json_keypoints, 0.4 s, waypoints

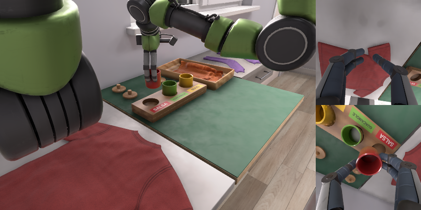R 462 -160 916, 0 -1 -100, -70 71 -1, 48, tips 0 -32 145, 12 33 146, -12 33 146. L 517 180 922, 0 0 -100, 28 -96 0, 19, tips 0 19 145, 12 -17 146, -12 -17 147. Base. Camera -63 250 1173, 67 -55 -50, -65 -76 -3
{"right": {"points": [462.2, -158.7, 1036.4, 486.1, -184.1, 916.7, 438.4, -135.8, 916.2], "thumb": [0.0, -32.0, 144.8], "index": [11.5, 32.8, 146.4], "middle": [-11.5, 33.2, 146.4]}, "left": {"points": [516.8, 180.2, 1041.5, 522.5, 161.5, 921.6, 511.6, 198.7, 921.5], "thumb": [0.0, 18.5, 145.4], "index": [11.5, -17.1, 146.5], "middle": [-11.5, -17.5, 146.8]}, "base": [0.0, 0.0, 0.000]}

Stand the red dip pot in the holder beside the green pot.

{"right": {"points": [443.6, -131.0, 1010.4, 463.2, -149.4, 890.4, 424.2, -113.2, 890.3], "thumb": [0.0, -19.2, 142.0], "index": [11.5, 22.3, 144.6], "middle": [-11.5, 21.7, 144.5]}, "left": {"points": [517.0, 180.1, 1041.5, 522.8, 161.3, 921.5, 511.8, 198.5, 921.5], "thumb": [0.0, 18.8, 145.4], "index": [11.5, -16.8, 146.4], "middle": [-11.5, -18.1, 146.7]}, "base": [0.0, -0.1, 0.000]}
